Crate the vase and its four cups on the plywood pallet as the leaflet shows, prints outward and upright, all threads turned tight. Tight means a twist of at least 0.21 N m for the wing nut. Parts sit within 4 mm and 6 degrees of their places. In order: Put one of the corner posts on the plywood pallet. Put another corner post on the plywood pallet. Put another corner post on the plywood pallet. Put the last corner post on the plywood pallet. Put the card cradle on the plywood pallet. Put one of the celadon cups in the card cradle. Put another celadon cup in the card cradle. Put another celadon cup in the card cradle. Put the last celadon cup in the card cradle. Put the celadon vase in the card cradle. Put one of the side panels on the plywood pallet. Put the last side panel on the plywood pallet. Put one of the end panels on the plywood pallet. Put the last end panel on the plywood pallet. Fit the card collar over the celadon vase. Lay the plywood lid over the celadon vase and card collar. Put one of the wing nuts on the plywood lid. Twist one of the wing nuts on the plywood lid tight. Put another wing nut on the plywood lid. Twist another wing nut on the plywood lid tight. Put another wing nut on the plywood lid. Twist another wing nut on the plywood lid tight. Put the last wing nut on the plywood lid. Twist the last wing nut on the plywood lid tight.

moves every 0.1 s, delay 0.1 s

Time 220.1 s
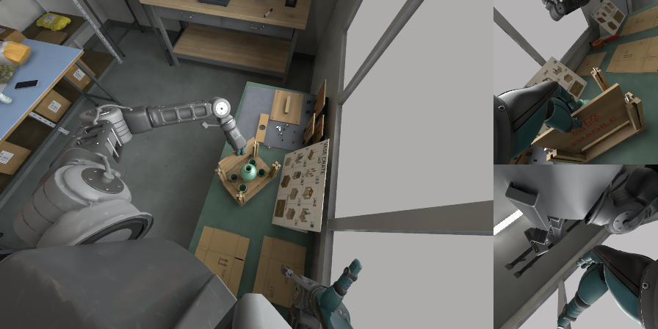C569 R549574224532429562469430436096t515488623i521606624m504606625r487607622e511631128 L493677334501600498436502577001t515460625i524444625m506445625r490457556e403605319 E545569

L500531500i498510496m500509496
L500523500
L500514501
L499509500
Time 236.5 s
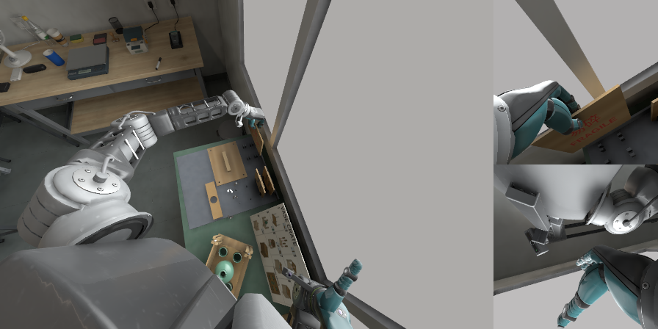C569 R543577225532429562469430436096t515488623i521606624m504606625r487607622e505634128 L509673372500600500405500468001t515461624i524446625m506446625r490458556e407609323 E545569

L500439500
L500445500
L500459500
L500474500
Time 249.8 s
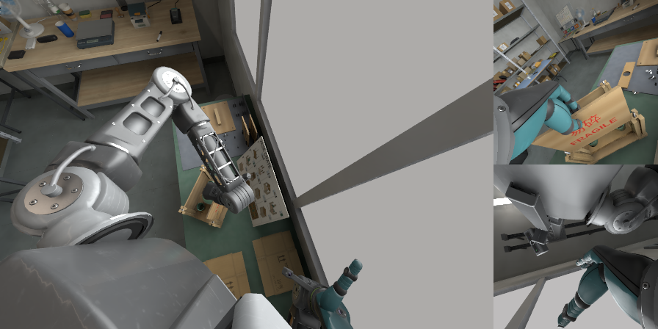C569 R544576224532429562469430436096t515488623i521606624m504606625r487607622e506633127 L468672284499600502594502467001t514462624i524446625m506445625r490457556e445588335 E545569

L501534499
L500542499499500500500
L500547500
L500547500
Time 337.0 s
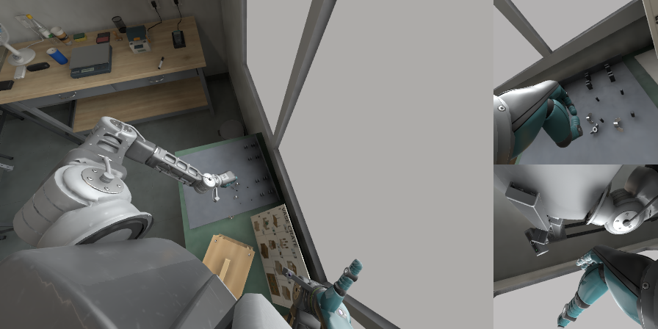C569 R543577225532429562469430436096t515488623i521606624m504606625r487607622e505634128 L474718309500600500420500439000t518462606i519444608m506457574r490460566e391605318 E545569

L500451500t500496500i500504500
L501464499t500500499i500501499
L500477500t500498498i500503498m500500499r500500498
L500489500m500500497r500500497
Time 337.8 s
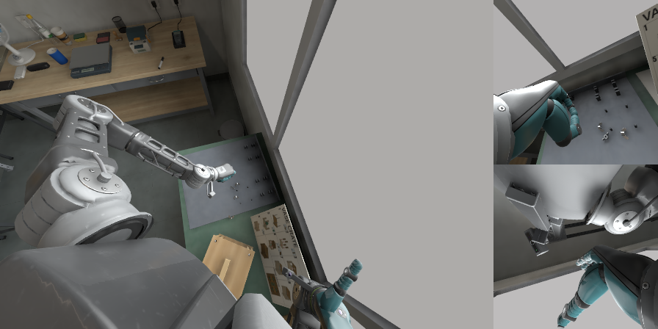C569 R543577225532429562469430436096t515488623i521606624m504606625r487607622e505634128 L474699309500600499420500439000t517460606i519448607m507456570r490460562e387594320 E545569

B497495505
B492487514
Lt500498499 B486476525
B480466536
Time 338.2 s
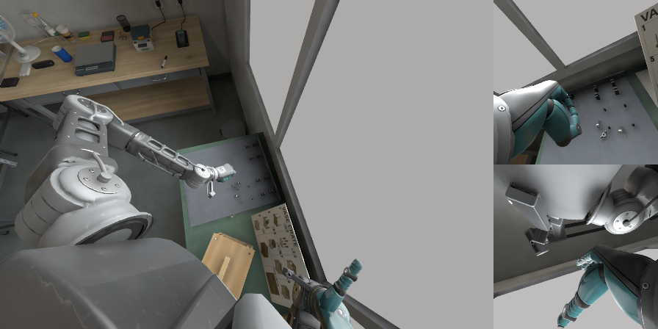C569 R543577225531428562470430435096t515488623i521606624m504606625r487607622e506634128 L473699308500600499421500439000t517460606i519448607m507456569r490459561e387595320 E545569

Li500502499 B474459544
Lt500499499 B468453551
B463449557
B458446561
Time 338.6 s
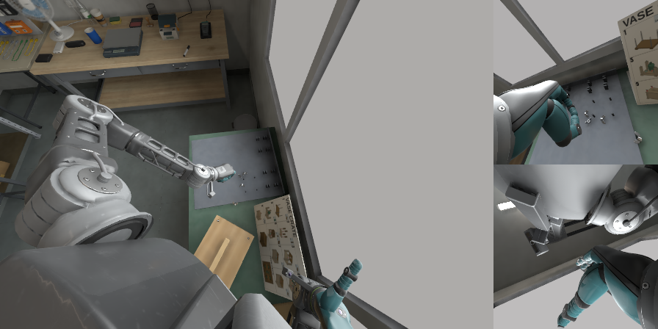C569 R543577223531428563470430435096t515488623i521606624m504606625r487607622e505634128 L472699305500600499422500438000t517460606i519448607m507456569r490459561e387594319 E545569

B454447563
B452449562
B453453560
B454459556
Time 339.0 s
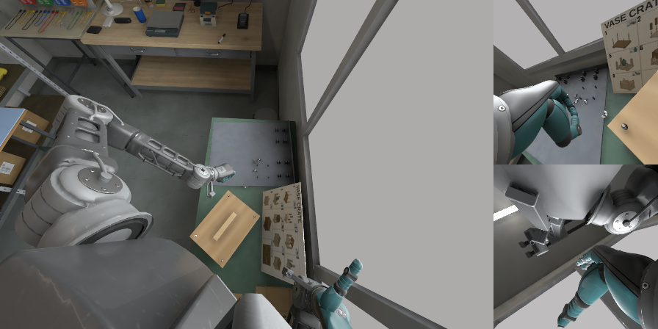C569 R544576222530428563471430435096t515488623i521606624m504606625r487607622e509634125 L473698304500600499422500437000t517460606i519448607m507456569r490459561e385594313 E545569

B457466550
Li501501499 B463472542
B470479534
B479486524
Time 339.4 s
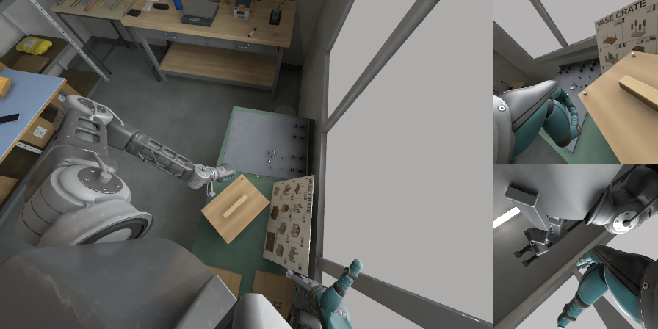C569 R549576225531429563470430435096t515488623i521606624m504606625r487607622e512634129 L479698308500600499421500438000t517460606i520448607m507456569r490459561e393594321 E545569

B489493513
hold
hold
hold
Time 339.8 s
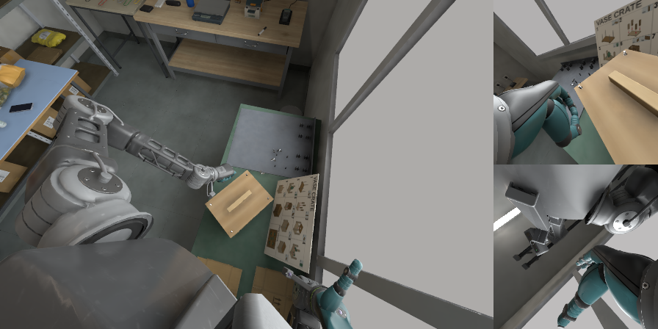C568 R551576227531429563470430435096t515488623i521606624m504606625r487607622e516633129 L481698309500600499422500438000t517460606i520448607m507456569r490459561e393594319 E545569

hold
hold
Lt501498499i500502499
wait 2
L504499502500495500500
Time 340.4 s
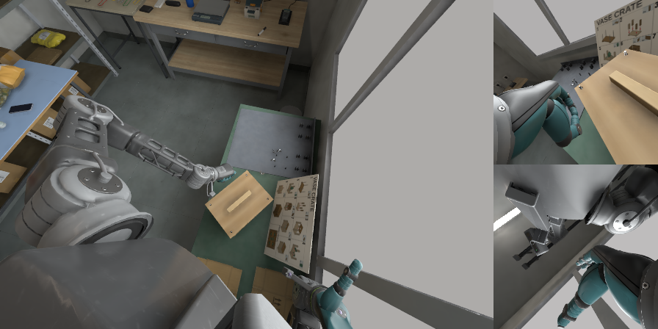C568 R551576227531429563470430435096t515488623i521606624m504606625r487607622e516633129 L481698309500600499422500438000t518460606i520448607m507456569r490459561e393594319 E545569

L510497504500490500500
L517496506499483501500
L522495509499477501500
L526495510499473501500
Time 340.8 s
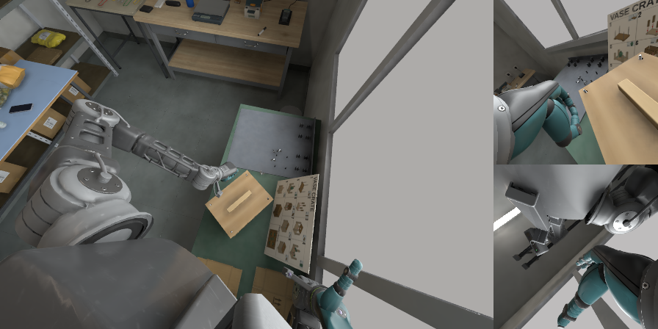C568 R551576227531429563470430435096t515488623i521606624m504606625r487607622e516633129 L486696311499600498434499425000t518460606i520448607m507456569r490459561e396597319 E545569

L526496510499473501500
L524500509499475502500
L520503508499478501500
L514507505499486501500t500498499e520517498
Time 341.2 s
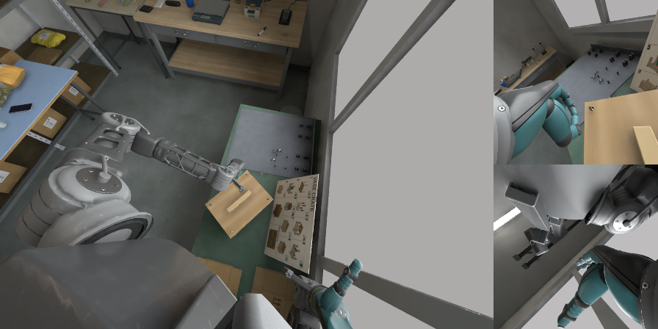C568 R551576227531429563470430435096t515488623i521606624m504606625r487607622e516633129 L497696315499600496469496405000t518460606i520448607m507456569r490459561e408611317 E545569

L506509502500493500500
L502507501
hold
hold
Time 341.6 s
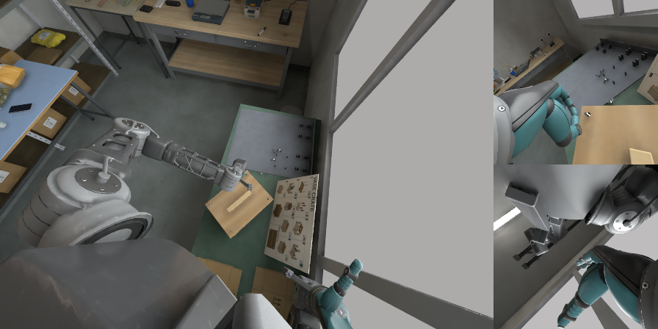C568 R551576227531429563470430435096t515488623i521606624m504606625r487607622e516633129 L499698316499600496475496403000t518460606i520448607m507456569r490459561e411614317 E545569

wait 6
L500500501
hold
hold
hold
L500494500
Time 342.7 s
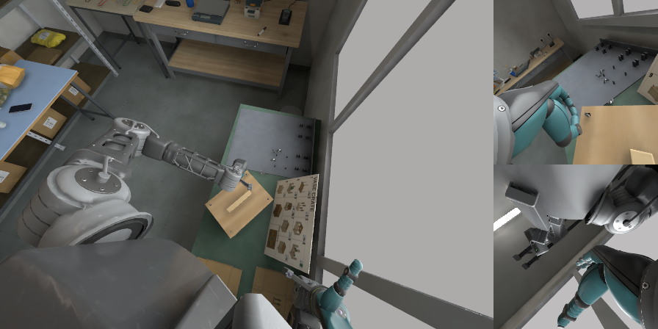C568 R551576227531429563470430435096t515488623i521606624m504606625r487607622e516633129 L499698316499600496475496403000t518460606i520448607m507456569r490459561e411614317 E545569

L500489500
L500487501
L500489500
hold
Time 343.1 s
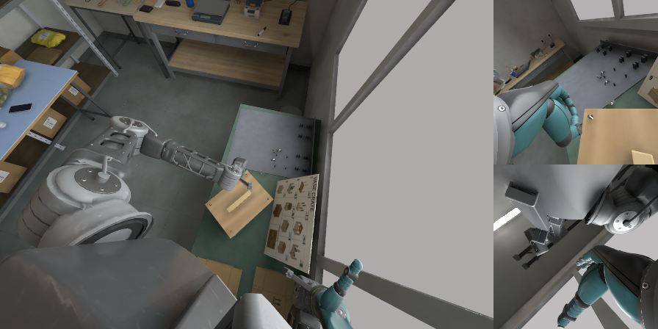C568 R551576227531429563470430435096t515488623i521606624m504606625r487607622e516633129 L499694317499600496475496403000t518460606i520448607m507456569r490459561e410612318 E545569

hold
L500500500
hold
B501500500
B506503497
B515509491
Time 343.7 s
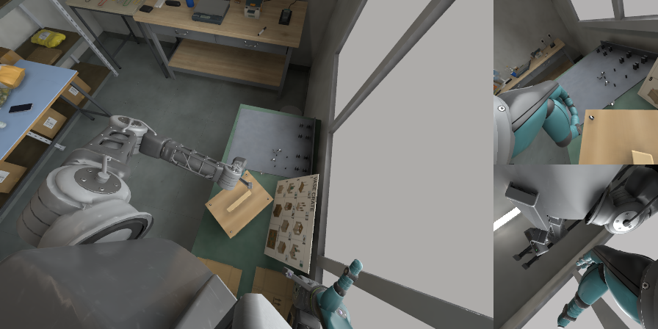C568 R551576227531429563470430435096t515488623i521606624m504606625r487607622e516633129 L499693316499600496475496403000t518460606i520448607m507456569r490459561e410612318 E545569

B526516484
B536522479
B545528474
B551533470
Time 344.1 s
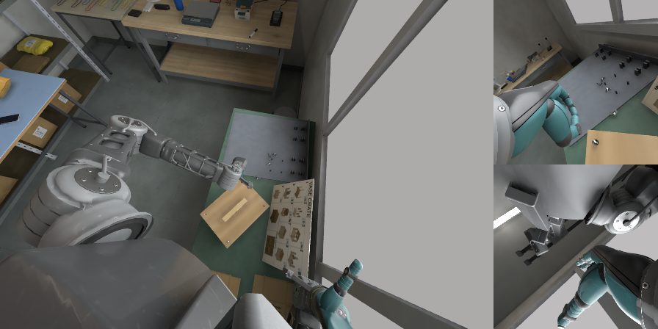C569 R546574227533429562468430437096t515488623i521606624m504606625r487607622e506631131 L497691318499600496471496404000t518460606i520448607m507456569r490459561e408610324 E545569

B554537467
B555539466
B554540466
B551540468
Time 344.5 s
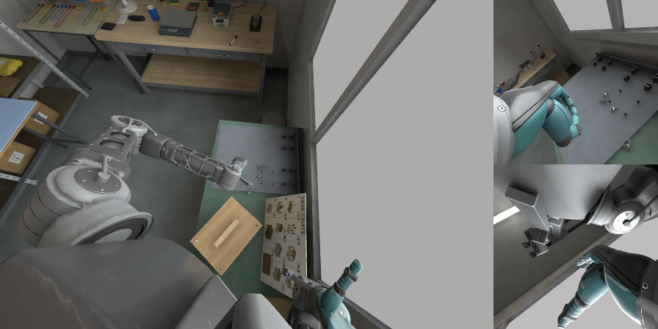C569 R545577228534429561467430437096t515488623i521606624m504606625r487607622e504634132 L497695320499600496470496405000t518460606i520448607m507456569r490459561e408613326 E545569

B546538470
B539534474
B530528479
B521520485
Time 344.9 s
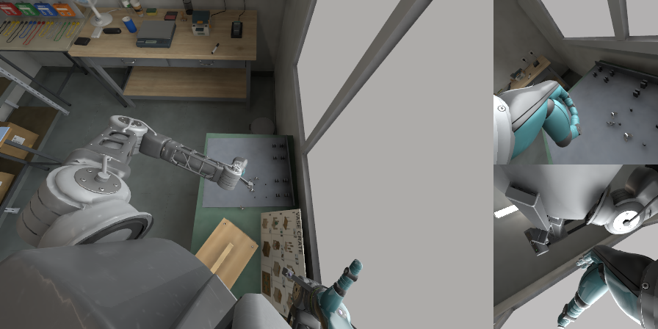C568 R547578226533428562468430436096t515488623i521606624m504606625r487607622e508636130 L497696318499600496471496404000t518460606i520448607m507456569r490459561e409615322 E545569

B512511492
hold
hold
hold
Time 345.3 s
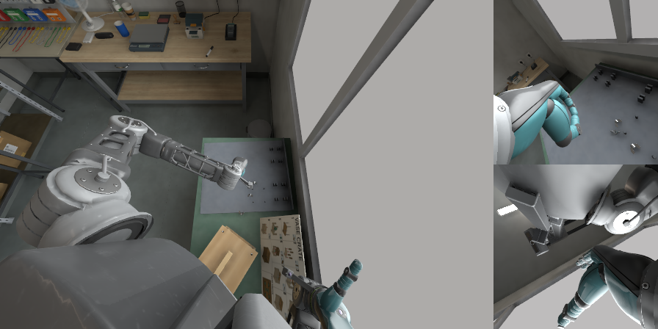C568 R545580226532429562468430436096t515488623i521606624m504606625r487607622e507637130 L495697318499600496472496404000t518460606i520448607m507456569r490459561e406616321 E545569

hold
hold
hold
L502511500500503500500t500499499
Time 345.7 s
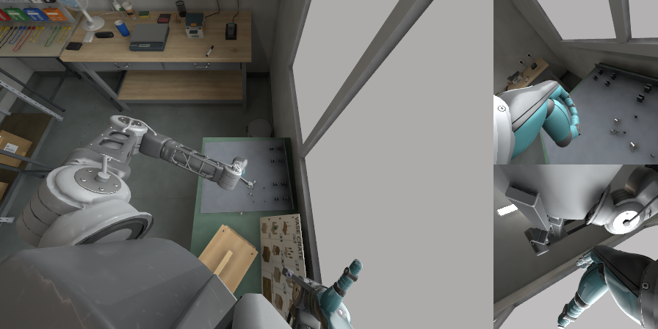C568 R545580227532429562468430436096t515488623i521606624m504606625r487607622e507637130 L495697318499600496472496404000t518460606i520448607m507456569r490459561e406616322 E545569

L504525500501508500500t500501500i500499500m500500501r500500501
L507543500501513500500t500505500i499493500m500500503r500501503
L510556500501516499500t500508502i499490501m500500505r500501505
L511563500501518499500t500507501i498491501e518519491
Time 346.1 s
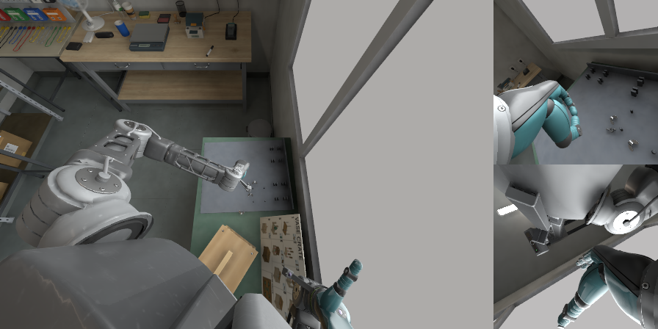C568 R545580227533429562468430436096t515488623i521606624m504606625r487607622e507637130 L498713318499600497457497410000t518464606i519442607m507457572r490460564e409621319 E545569

L511563500501519498500t500504500i499496500m500500503e521519490
L510559501502518498500e522520489
L508554500501515499500e522520486
L506541499501511499500e518516488
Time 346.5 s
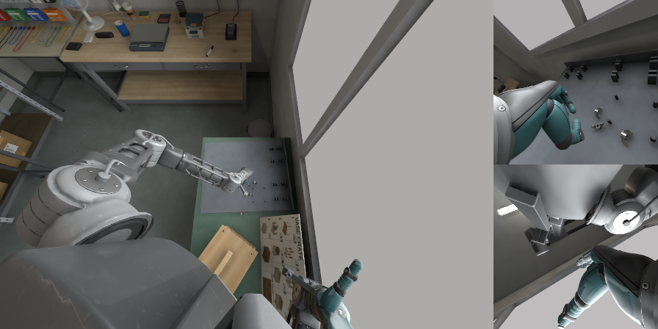C568 R545580227533429562468430436096t515488623i521606624m504606625r487607622e507637130 L501738318500600499436499423006t517468606i518438607m507457574r490460566e418629314 E545569

L503525500500506499500
L500512500
L500504501
hold
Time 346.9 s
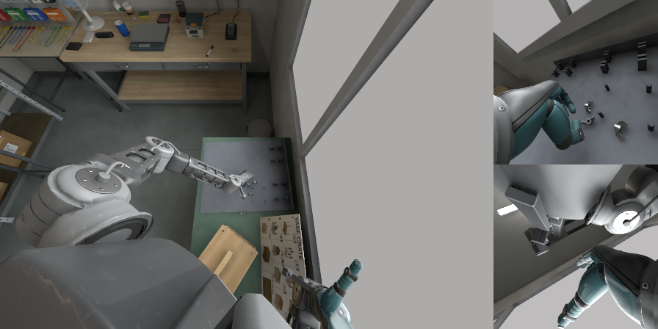C568 R545579227533429562468430436096t515488623i521606624m504606625r487607622e507637130 L502744318500600499432500427006t517468606i518438607m507457574r490460566e422632312 E545569

hold
hold
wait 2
L500505501500505500500
L499511501500510500500
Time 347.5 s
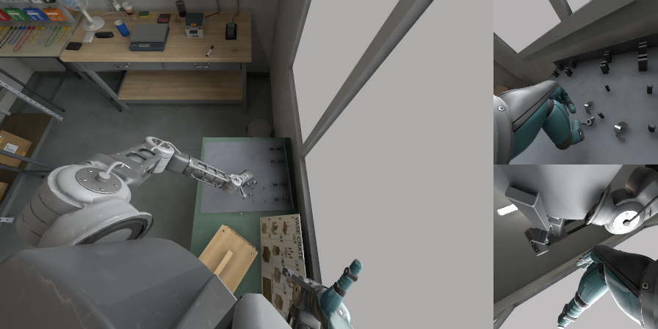C568 R545579227532429562468430436096t515488623i521606624m504606625r487607622e507637130 L502745318500600499431500428006t517468606i518438607m507457574r490460566e422632312 E545569

L499515501500510500500
L499516500500507500500
L500515499
L500512499
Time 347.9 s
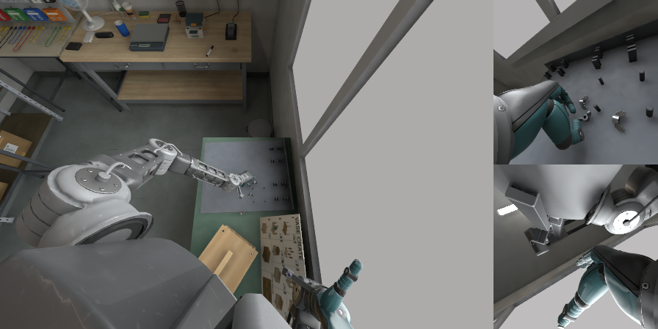C568 R545579227532429562468430436096t515488623i521606624m504606625r487607622e507637130 L502751318500600499423500436006t517468606i518438607m507457574r490460566e424634310 E545569

L500507500
hold
hold
Lt500495500i500505500
hold
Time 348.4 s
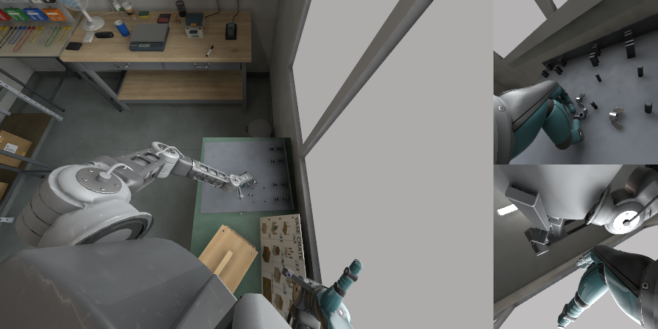C568 R545579227532429562468430436096t515488623i521606624m504606625r487607622e507637130 L502753318500600499423500436006t517468606i518438607m507457574r490460566e425635309 E545569

Li500505500
Li501505500
Lt500499500i501505500
Lt500499500i501505500
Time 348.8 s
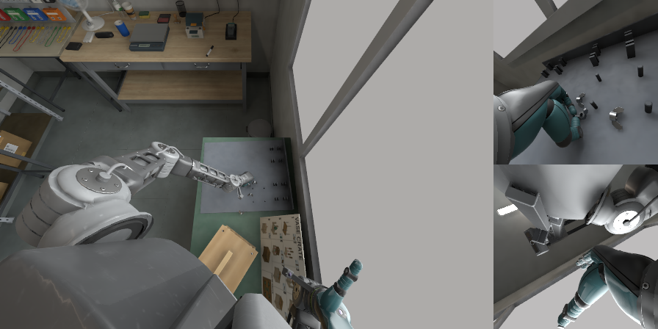C568 R545579227532429562468430436096t515488623i521606624m504606625r487607622e507637130 L502753318500600499423500436000t518463606i519445608m507457574r490460566e425635309 E545569

Lt500498500
Lt500501499i500501499
Lt500498498i500502498m500500497r500500498
Li500503498r500500497
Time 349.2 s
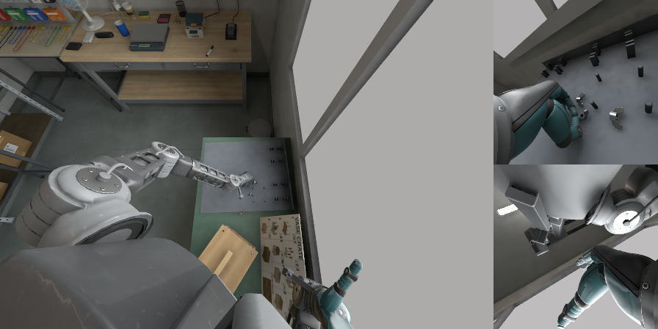C568 R545579227532429562468430436096t515488623i521606624m504606625r487607622e507637130 L502753318500600499423500436000t517463606i519448608m507457574r490460566e425635309 E545569

Lt501496499m500500497r500500497
Lm500500497r500500497
Li501503499m500500497r500500497
Lm500500497r500500497
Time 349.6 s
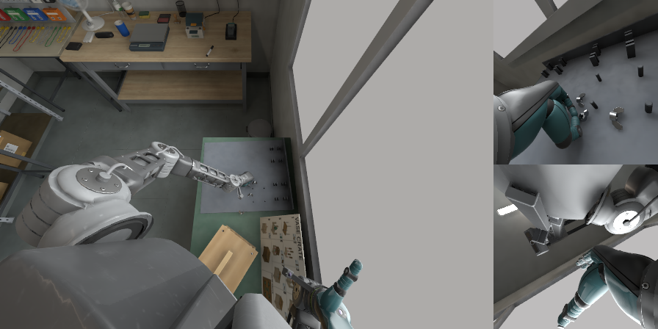C568 R545579227532429562468430436096t515488623i521606624m504606625r487607622e507637130 L502753318500600499423500436000t517462606i519448608m507456570r490460562e425635309 E545569

Lm500500497r500500497
Li500504498m500500497r500499498
hold
Lm500499498r500499499
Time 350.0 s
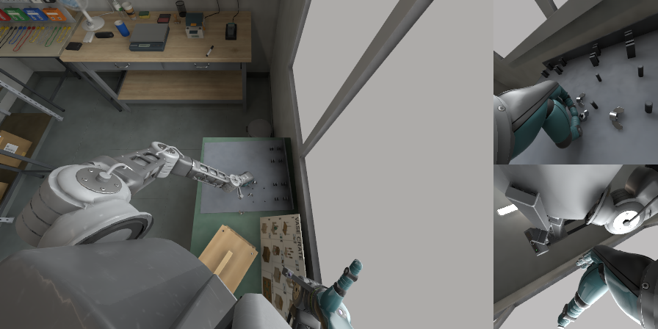C568 R545579227532429562468430436096t515488623i521606624m504606625r487607622e507637130 L502753318500600499423500436000t518462606i520448608m507456567r490459559e425635309 E545569

hold
hold
L500494499
L498489498
L488491495
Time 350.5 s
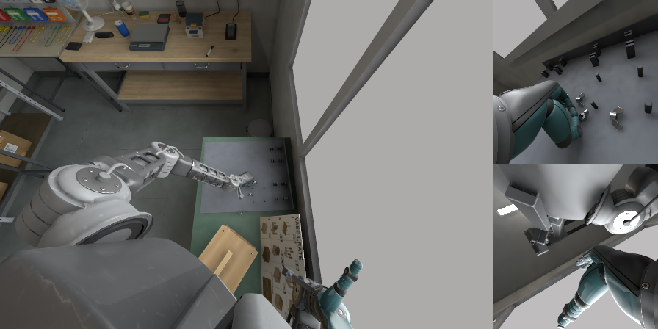C568 R545579227532429562468430436096t515488623i521606624m504606625r487607622e507637130 L502752318500600499423500436000t518463606i519448608m507455565r490458558e424634310 E545569

L480499492e485496501
L482507492e492500497
L492510496t500497499i500503498r500499499e500504495
L500507499t500499500i500501500r500499500
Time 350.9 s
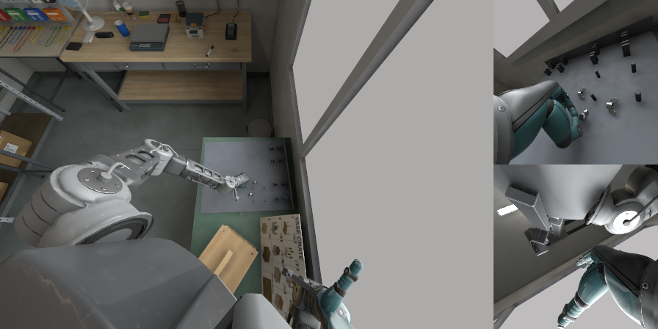C568 R545579227532429562468430436096t515488623i521606624m504606625r487607622e507637130 L496752316500600499423500436000t518463606i519448608m507455565r490458558e420633309 E545569

L500503500t500501500i500499500r500501500
Lt500503500i499497500r500501501
Lt500505500i499495500
Lt500506500i499491500m500502503r500501504
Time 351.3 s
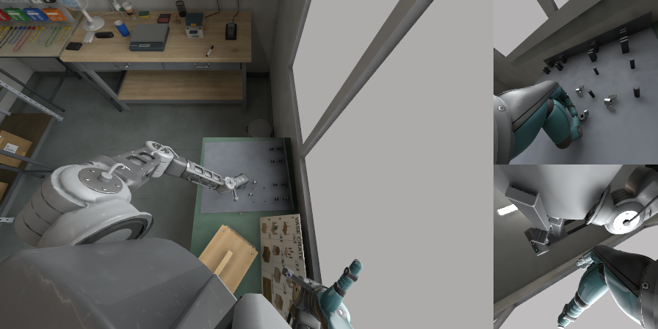C568 R545579227532429562468430436096t515488623i521606624m504606625r487607622e507637130 L496753315500600499423500436000t517464606i519447608m507455565r490459558e420634309 E545569

Lt500502500i499494500m500501504r500501505
Lt500499500m499500506r500501506
Lm499500506
Lm500500502r500500503
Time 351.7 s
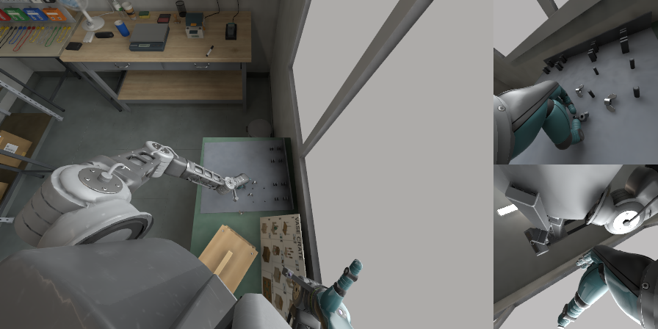C568 R545579227532429562468430436096t515488623i521606624m504606625r487607622e507637130 L496753315500600499423500436005t517467606i518439608m506456570r490460564e420634309 E545569

Lm500500502
Lm500500502
hold
L500499500
L500494500
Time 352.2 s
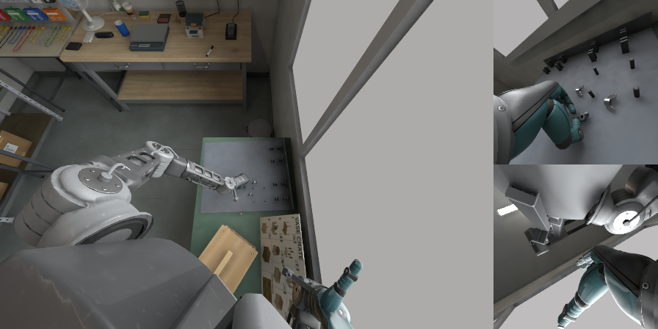C568 R545579227532429562468430436096t515488623i521606624m504606625r487607622e507637130 L496753315500600499423500436004t517467606i518439608m506457574r490460566e420634309 E545569

L500488501500501500500t500506500i499494499
L501485501500506500500t500507501
L502487500500512500500t500506500
L503491500500519500500i500498500
